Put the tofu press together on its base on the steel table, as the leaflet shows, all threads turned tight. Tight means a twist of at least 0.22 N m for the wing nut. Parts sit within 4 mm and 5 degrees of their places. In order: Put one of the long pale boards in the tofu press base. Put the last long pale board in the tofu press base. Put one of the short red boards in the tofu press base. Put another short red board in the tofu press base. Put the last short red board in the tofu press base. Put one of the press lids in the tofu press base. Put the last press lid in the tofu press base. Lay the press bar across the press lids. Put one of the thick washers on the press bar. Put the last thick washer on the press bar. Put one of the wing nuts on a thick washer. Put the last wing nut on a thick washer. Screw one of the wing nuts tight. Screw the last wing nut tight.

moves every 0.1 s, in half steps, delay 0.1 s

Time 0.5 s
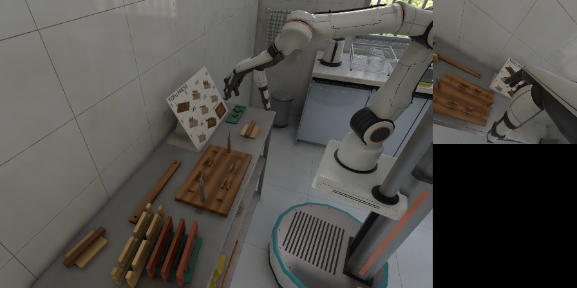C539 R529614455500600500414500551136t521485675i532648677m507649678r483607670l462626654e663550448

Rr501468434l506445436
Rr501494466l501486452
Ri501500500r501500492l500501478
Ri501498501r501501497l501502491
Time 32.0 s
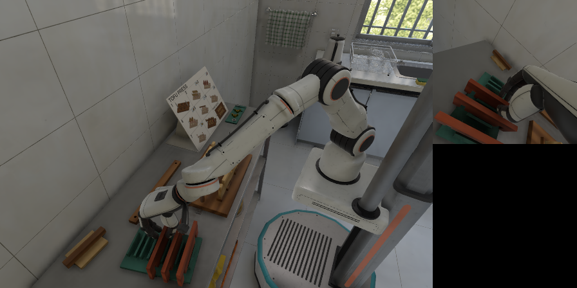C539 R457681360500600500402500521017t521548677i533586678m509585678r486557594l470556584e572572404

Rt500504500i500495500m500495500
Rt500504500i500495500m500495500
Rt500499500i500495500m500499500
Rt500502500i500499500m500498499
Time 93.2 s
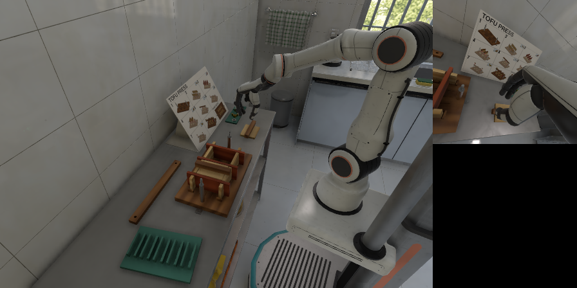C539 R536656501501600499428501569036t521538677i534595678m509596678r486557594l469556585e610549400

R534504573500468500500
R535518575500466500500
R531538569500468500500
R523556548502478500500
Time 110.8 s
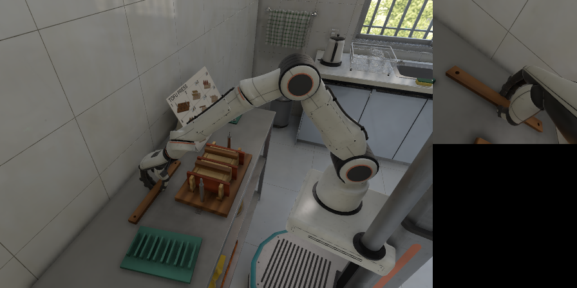C539 R439695423500600500407500537026t521544675i533591677m509592676r486557590l470556581e555569405

Rr500500496
Rr500501496l500501497
Rr499501496l500501497
hold
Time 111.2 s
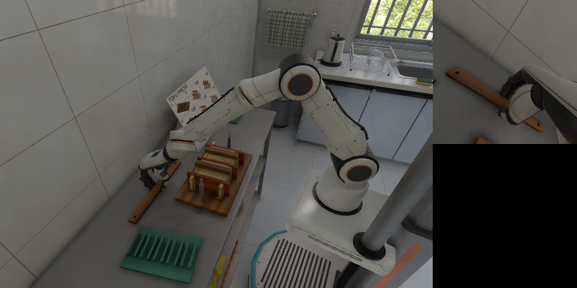C539 R439695423500600500407500537026t521544675i533591677m509591677r486558585l470557577e555569405

Rr499501496l500501497
hold
hold
R502478500r500502498l500501499
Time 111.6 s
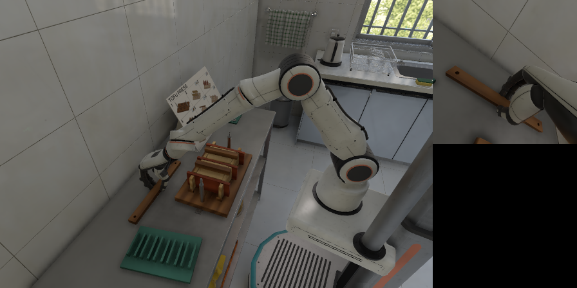C539 R439695423500600500407500537026t521544675i533591677m509591677r486559581l469559573e555569405

R506452501
R515424503
R528410507
R549412513500500500500
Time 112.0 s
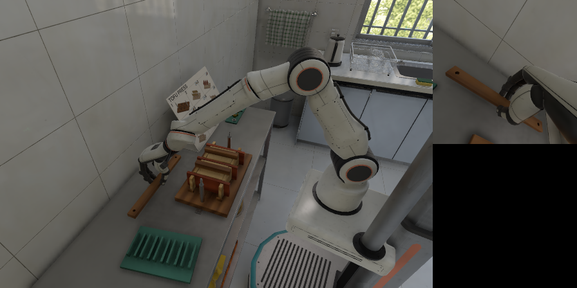C539 R441683423500600500407500538026t521544676i533591677m509591677r486560579l469560572e559566405

R571422519
R588438524
R597452526
R601460526
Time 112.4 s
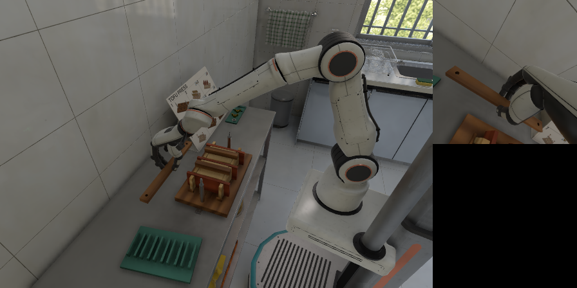C539 R456668427499600501407499538026t521544676i533591677m509591677r486560579l469560572e577556404

R601460526
R601462526
R599462526
R601462528
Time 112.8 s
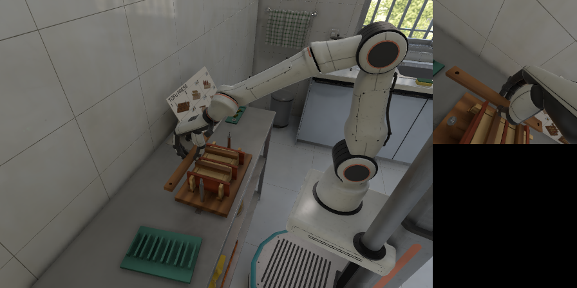C539 R477660433498600501407498538026t521544676i533591677m509591677r486560579l469560572e597550402

R599464526
R582472523
R567482518
R543504512
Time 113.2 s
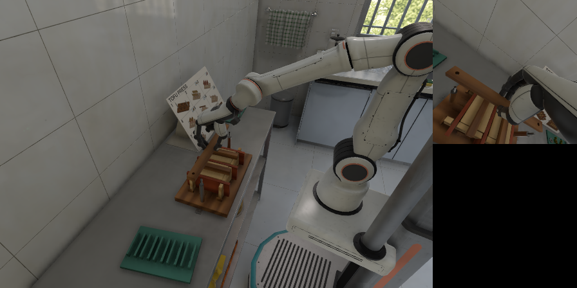C539 R496653438498600501407498538026t521544676i533591677m509591677r486560579l469560572e617549396

R526522507500500498500
R511520504
R504506501500500498500
hold
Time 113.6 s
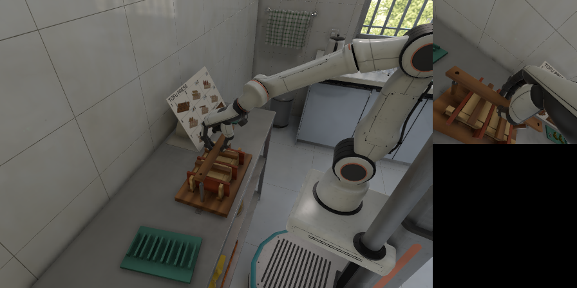C539 R501657439499600500407499538026t521544676i533591677m509591677r486560579l469560572e620549394

R500498502
R500500502
R502504502499500496500
R502506502499500494500
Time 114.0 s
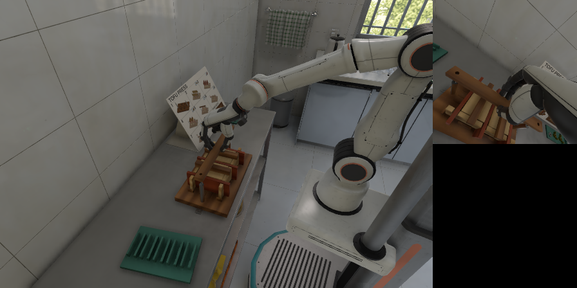C539 R501657440500600500407500538026t521544676i533591677m509591677r486560579l469560572e619549394

R500508502
R500508502
R502508502
R502498500
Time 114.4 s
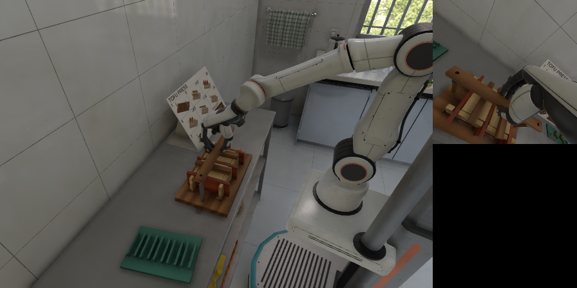C539 R501659440502600500407502538026t522544676i533591677m509591677r486560579l469560572e617549395

hold
hold
R502498502
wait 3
R502496500
R502494500498500502500
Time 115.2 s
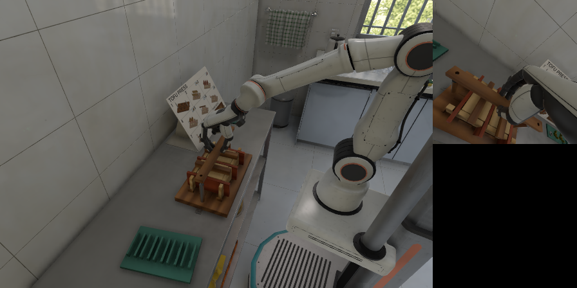C539 R501658440502600500407502538026t522544676i533591677m509591677r486560579l469560572e618549395

R502498498
R502504498
R502508500
R500508500
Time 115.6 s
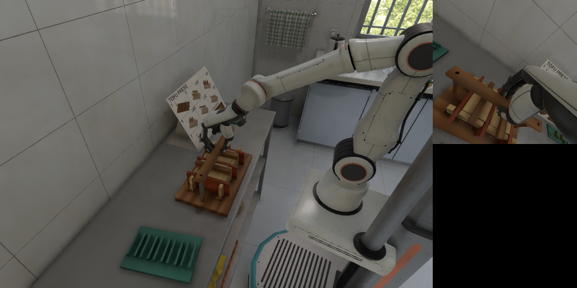C539 R501658439501600499407502537026t521544676i533591677m509591677r486560579l469560572e618549395

R500508500
R502508500
R502510500
R502510502
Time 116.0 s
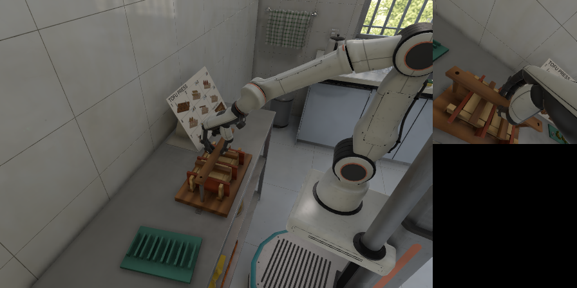C539 R501661439501600499407502537026t521544676i533591677m509591677r486560579l469560572e617549395

R502510502
R502508500
R500508500
R500508500
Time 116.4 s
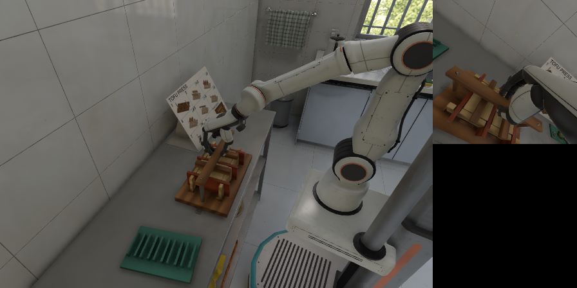C539 R501663439501600499407502537026t521544676i533591677m509591677r486560579l469560572e616549396

R502510500
R502508500
R502508502
R500508502
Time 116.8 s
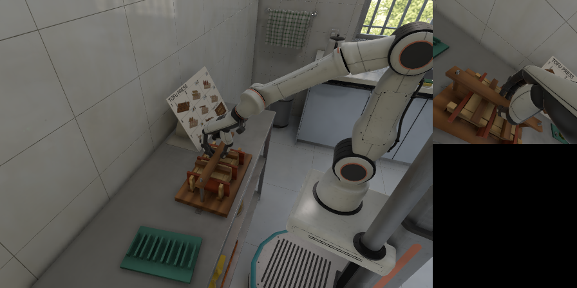C539 R501665439501600499407502538026t521544676i533591677m509591677r486560579l469560572e614549397

hold
R502498500
hold
hold
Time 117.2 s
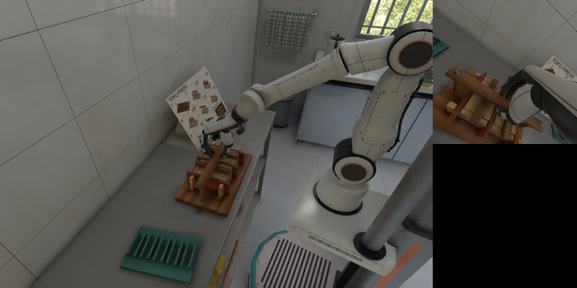C539 R501666439501600499407502538026t521544676i533591677m509591677r486560579l469560572e614549397

hold
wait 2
Rt501517495i499491498m500493498
Rt500502500i500499500m500499500
Rt500499500i500501500m500501500
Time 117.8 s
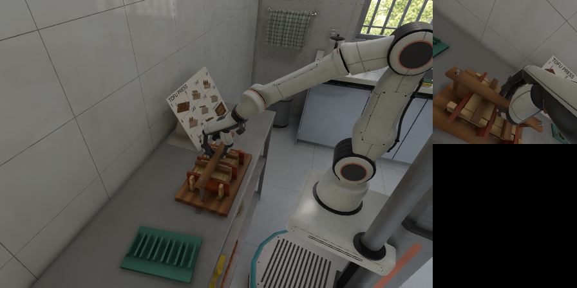C539 R501666439501600499407502538027t521544676i533591678m509592677r486560579l469560572e614549397

Rt500499500i500501500m500501500
Rt500499500i500502500m500502500
Rt500498500i500502500m500502500
Rt500496500i500504500m500504500
Ri500502500m500502500
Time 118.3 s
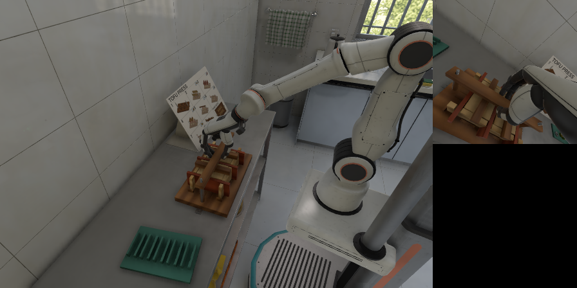C539 R501666439501600499407502538032t521541676i533594678m509594677r486560579l469560572e614549397

Rt500496500i500502500r500497504l500500503
Rm500501500r500497509l501497507
Rt500498500i500501500r500499507l502495506
Ri500501500r500499504l501497506
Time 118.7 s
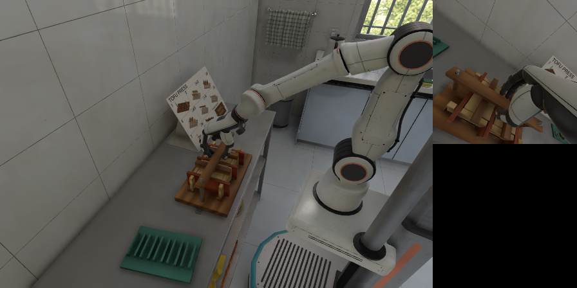C539 R501666439501600499407502538039t521536676i533597678m509597677r486558584l469559576e614549397

Rr500500503l500500504
Rl500501504
Rr500500503l501500503
R500492502r500500503
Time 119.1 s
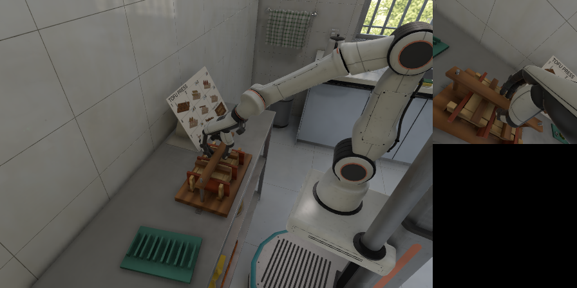C539 R501666439501600499407502538041t521536676i533598678m509597677r486557589l469556582e614549397

R500482500r500500503l501499501
R502474500r500500503l500500501
R502474500
R502480502r500500501
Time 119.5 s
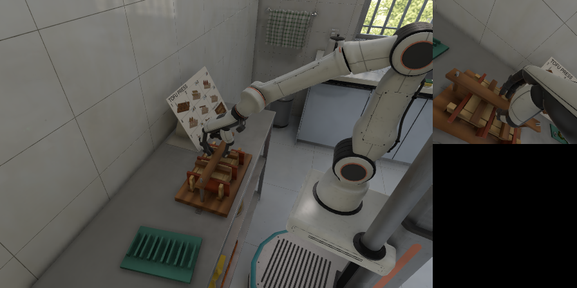C539 R501663439501600499407501538041t521536676i533598678m509597677r486557593l470555584e616549396

hold
hold
R500498500
hold
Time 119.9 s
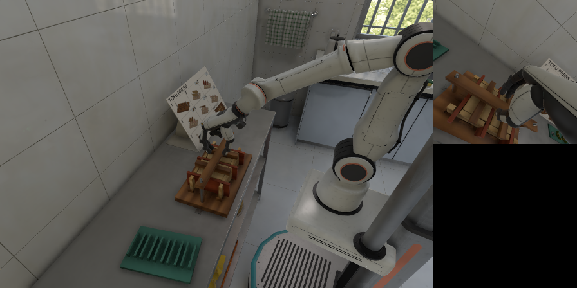C539 R501660439501600499407501538041t521536676i533598678m509597677r486557594l470556585e617549395

Rt505501501i501505501m500501501
Rt537518498i502527501m500516504r500500503l501500501
Rt566546481i504563490m500548506r498510544l500500519
Rt567572458i503586470m499592487r491565576l491526554
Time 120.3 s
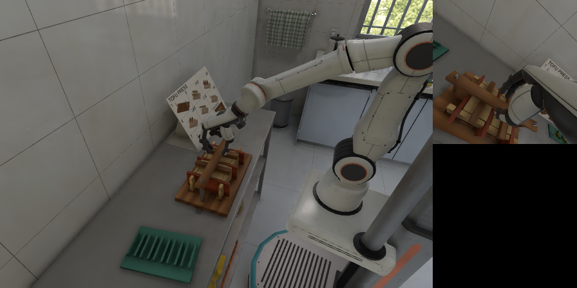C539 R501660439501600499407502538044t532539677i534606679m509602679r486557595l470556585e617549395

Rt532583440i502573462m497589474r488629551l475583555
Rt491570445m497558471r492631502l472614515
Rt486537469i500515486m498523483r497581469l478586484
Rt488513491i499499501m499512489r502516490l494536478
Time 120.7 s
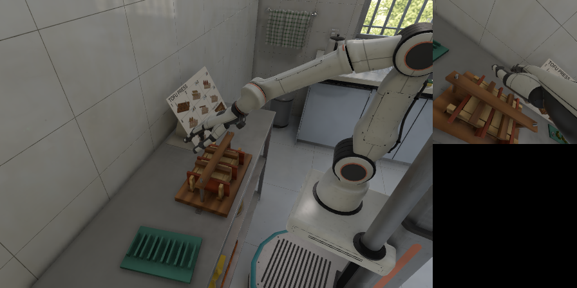C539 R501660439501600499407501538048t596631616i538698643m507703659r475676662l446634647e617549395

Rt498492507i491471525m499480513r501493505l500507493
Rt492473517i486426541m499408524r502443526l504479514
Rt479453517i488386532m501360483r507383499l516419518
Rt461440505i496403512m503385442r509378449l525390478
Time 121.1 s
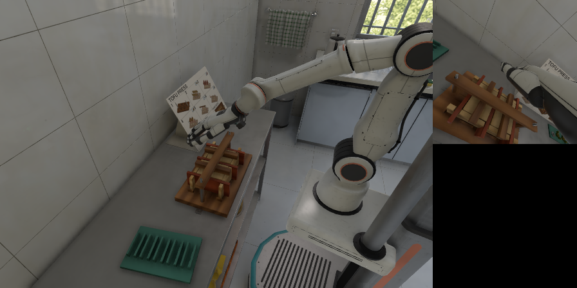C539 R501660439501600499407502538018t582634617i529670667m505677673r477679659l442666629e617549395

Rt457446491i500446498m501446438r507423428l521416444
Rt469465490m500487464l515469445
Rt487486495i499497499m501498488
Rt495497497i501495499m501501494r500500492l501500493
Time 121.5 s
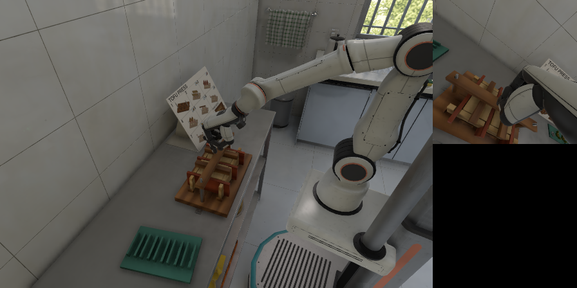C539 R501660439501600499407501538000t536567618i523576679m508562612r486556602l468555592e617549395

R503492504t498498498i501495499m501500497r500501495
R504472509i501495499
R504464524500500502500t498498499
R509478545501500504500
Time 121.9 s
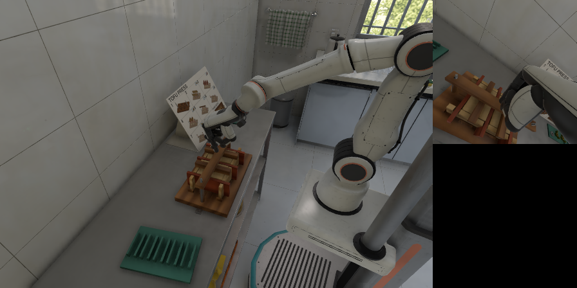C539 R501658440501600499407501538000t531563614i524569677m509562606r486557594l469555585e618549395

R513502567501500504500
R514516587503500504500
R517520599503500506500
R519524602503500507500
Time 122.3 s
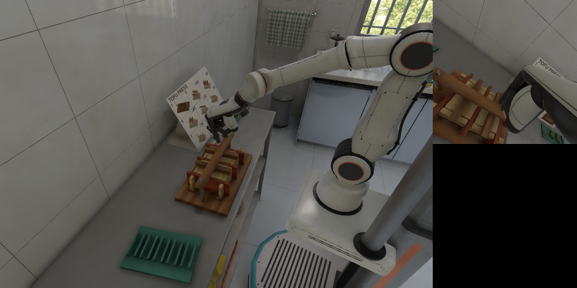C539 R503656454498600500407499537000t530562614i525568677m509562605r486557594l469555585e615549396

R520526604503500507500
R520526606505500505500
R520526606505500505500
R520526606505500507500
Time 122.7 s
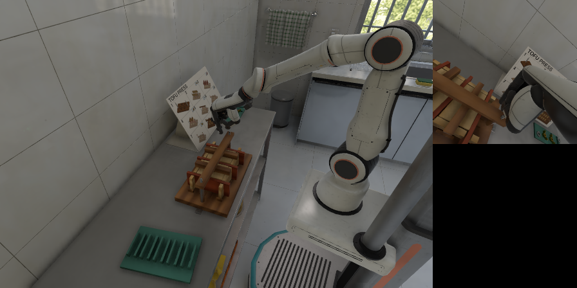C539 R506662477494600501407494537000t530562614i525568677m509562605r486557594l469555585e605549404

R520526606505502507500
R520524604505502507500
R518524605505500507500
R518524606505500507500
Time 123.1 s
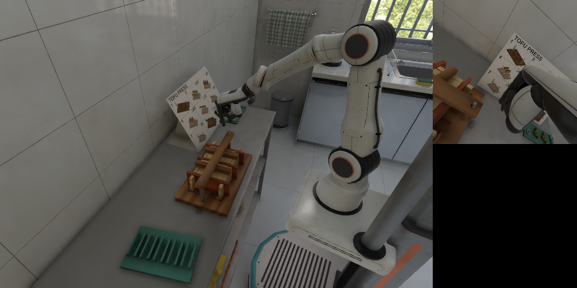C539 R510668500489599503408489537000t530562614i525568677m509562605r486557594l469555585e598552418

R517524603505500507500
R518524605505502507500
R520526604503502507500
R519524602503500507500
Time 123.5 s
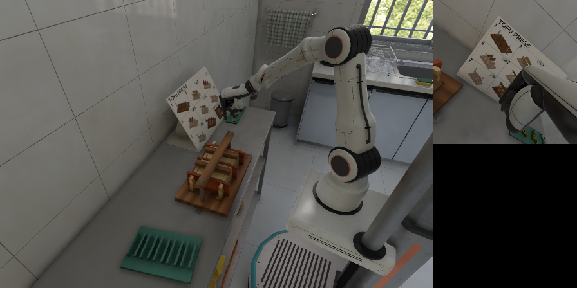C539 R513673523484599505408483536000t530562614i525568677m509562605r486557594l469555585e593559435

R517524603505500507500
R517522601505500507500
R517524601505500507500
R518524605505502507500
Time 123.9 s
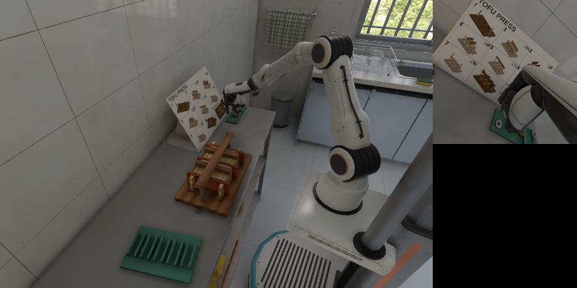C539 R517679546480598507409479535000t530562614i525568677m509562605r486557594l469555585e592570452

R516524597505502507500
R514520585
R510520561505500503500
R505524536503500504500
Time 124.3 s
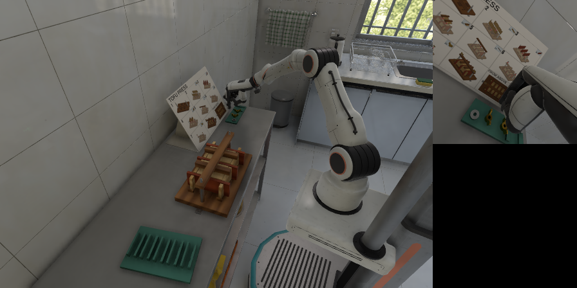C539 R520684568476597508410475535000t530562614i525568677m509562605r486557594l469555585e593584467

R501522514503502504500
R499512504
hold
hold
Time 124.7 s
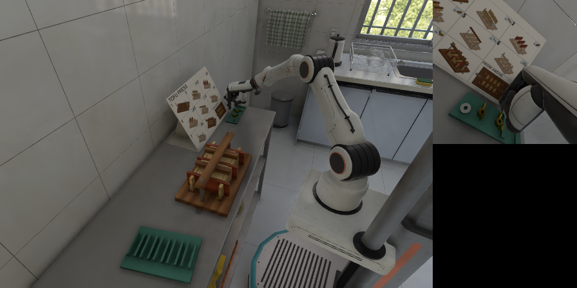C539 R521689574474596509410472535000t530562614i525568677m509562605r486557594l469555585e593590471

hold
hold
hold
R499496494
hold
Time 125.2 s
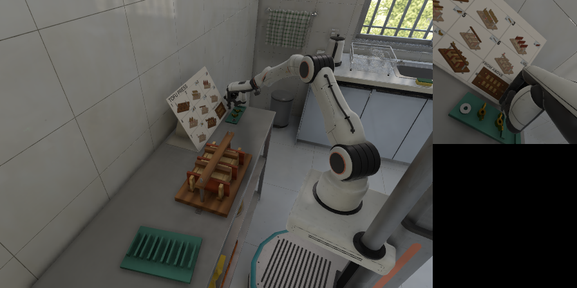C539 R521689573474596510411472535000t530562614i525568677m509562605r486557594l469555585e593590471

hold
hold
R502506498
R502516498
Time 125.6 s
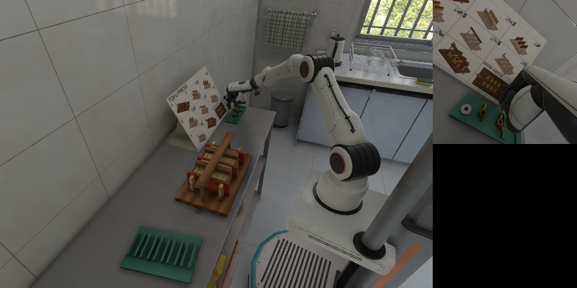C539 R521689573474596510411472535000t530562614i525568677m509562605r486557594l469555585e592590471

R502520498
R500516500
R500512498
R502512498
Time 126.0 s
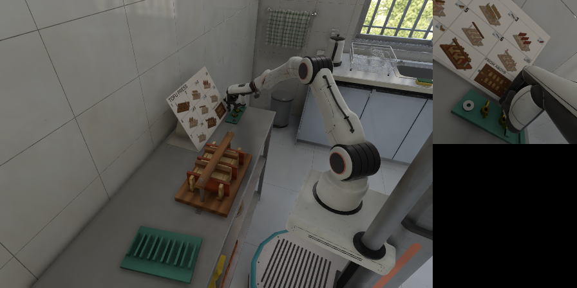C539 R521693573474596510411472535000t530562614i525568677m509562605r486557594l469555585e592592472

R509508494
R519502490
R522498488i500501501
R520496490i499501501
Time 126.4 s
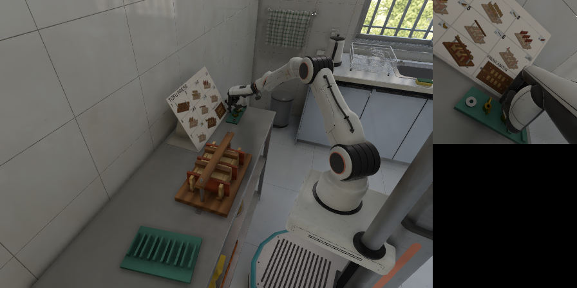C539 R523695572474596510411472535000t530562614i524570677m509562605r486557594l469555585e593592472

R511480494i500499500
R504462497500500498500i500495498
R505446495499500494500i501496499
R515440491496500491500
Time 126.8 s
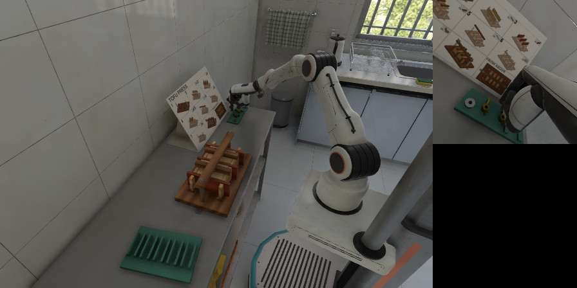C539 R525690572475596510410473535000t530562614i524569677m509562605r486557594l469555585e594589470

R532444484493500485500
R541448482492500481500
R537458483493500483500
R528470487493498487500i500501500
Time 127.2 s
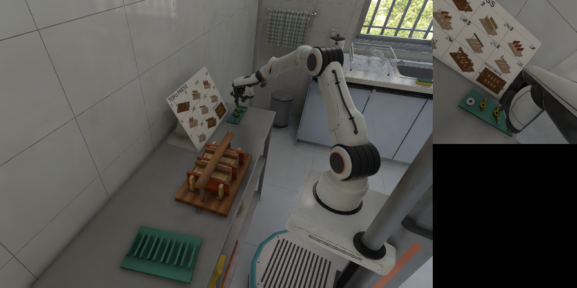C539 R532679569485599507408484536000t530562614i525567677m509562605r486557594l469555585e596581465

R517484493496498491500
R506492497
Ri499502501
Rt500501500
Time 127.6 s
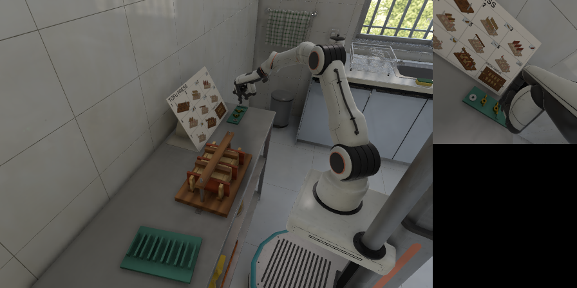C539 R535676567490599504407490536000t530562614i525565676m509562605r486557594l469555585e596579463

R502496498
R502486498
R502476498i500501500
R502472498
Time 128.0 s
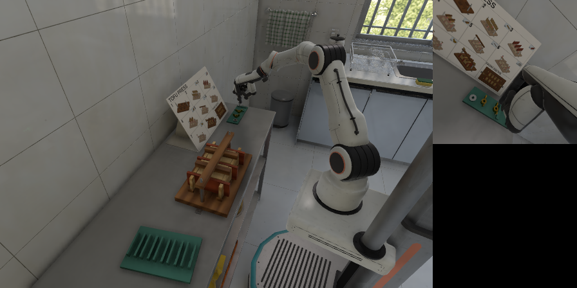C539 R535675567490599504407490536000t530563614i524567677m509562605r486557594l469555585e596579463

R502478498
R500486498i500499500
Ri500500501
hold
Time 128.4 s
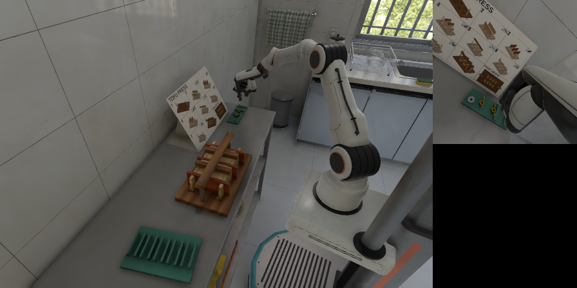C539 R535671568491599504407490536000t530563614i524568677m509562605r486557594l469555585e597578462

R501498496
hold
Rt500502508i498513503
Rt497489541i497531506
Rt493455561i496559504
